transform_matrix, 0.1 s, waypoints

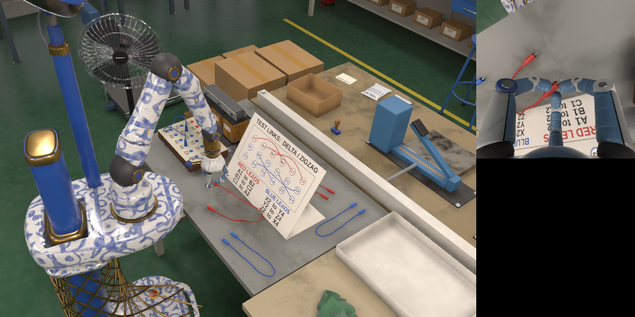R 370 124 79, -1 -2 -100, 58 81 -2, 12, tips 0 -15 133, 12 8 132, -10 7 132. Base. Camera 47 -1172 1359, 23 72 -65, 95 -30 1
matrix: -0.814 0.581 -0.010 0.370 0.581 0.814 -0.022 0.124 -0.005 -0.023 -1.000 0.079; gripper: 0.012; thumb: 0.000 -0.015 0.133; index: 0.012 0.008 0.132; middle: -0.010 0.007 0.132
base: 0.000 0.000 0.000

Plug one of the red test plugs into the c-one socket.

matrix: -0.995 0.093 0.030 0.349 0.094 0.996 0.012 0.164 -0.029 0.014 -0.999 0.094; gripper: 0.000; thumb: 0.000 -0.011 0.130; index: 0.009 0.005 0.129; middle: -0.009 0.001 0.129
